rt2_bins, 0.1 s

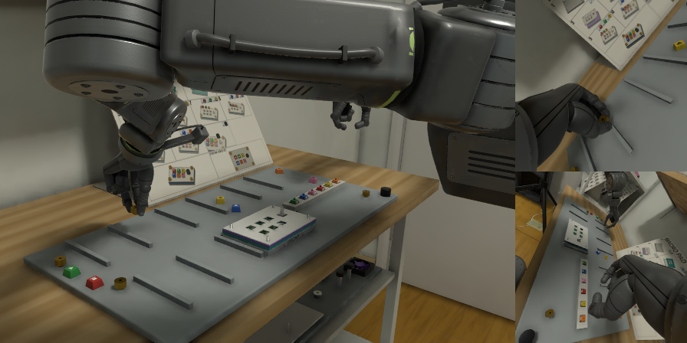R 392 -213 153, 0 0 -100, 50 87 0, 11, tips 15 23 90, 14 56 91, 6 36 62, -8 34 55, -18 33 50. L 554 210 68, 1 0 -100, -97 23 0, 8, tips 13 -28 104, 20 -47 105, 5 -49 105, -8 -35 49, -18 -34 44. Base. Camera -41 673 361, 58 -76 -30, -79 -61 3

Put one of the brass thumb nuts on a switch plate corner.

0 128 128 128 128 128 128 222 128 128 128 128 128 128 128 128 128 128 128 128 128 128 128 118 111 128 128 128 124 255 128 128 128 128 128 128 128 128 128 128 128 128 128 128 128 128 128 128
